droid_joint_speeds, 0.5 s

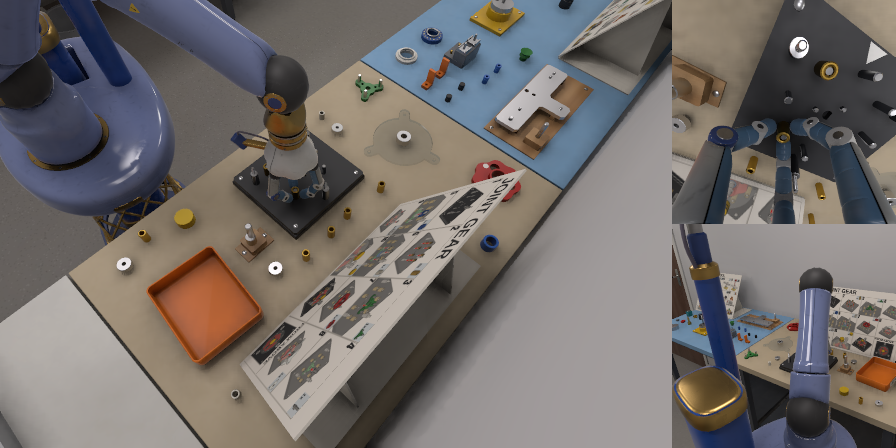R joints -35 33 8 93 -6 53 -56, 439 325 894, 2 0 -100, -21 98 0, 18, tips 0 -19 146, 15 8 146, -14 7 146. Torso joints 480. Base. Camera 810 146 1517, -38 29 -88, 56 83 3

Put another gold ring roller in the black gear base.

[0.00, -0.01, 0.00, -0.01, 0.00, 0.02, 0.00, 0.82, 0.000, 0.000, 0.000, 0.004, 0.003, 0.000, -0.003, 0.003, 0.000, 0.000, 0.000, 0.000, 0.000]
